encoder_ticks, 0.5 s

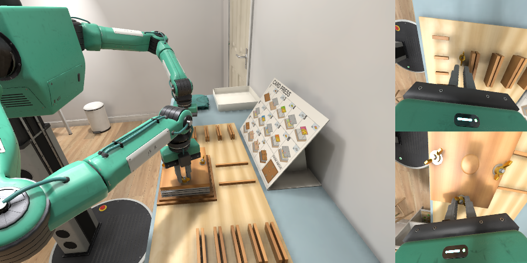R joints 49 47 -67 108 62 -90 125, 522 -233 898, 1 0 -100, 94 35 1, 19. L joints 77 35 -109 101 -107 68 157, 530 146 861, 0 1 -100, 100 -8 0, 12. Torso joints 739. Base. Camera 576 -731 1360, 0 86 -51, 100 -5 -7
2608,2578,1285,3276,2748,1026,3471,19,2928,2441,813,3199,834,2818,3836,12,739,0,0,2048

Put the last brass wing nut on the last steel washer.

2607,2576,1286,3275,2747,1022,3482,16,2928,2441,813,3199,834,2817,3836,12,739,0,0,2048
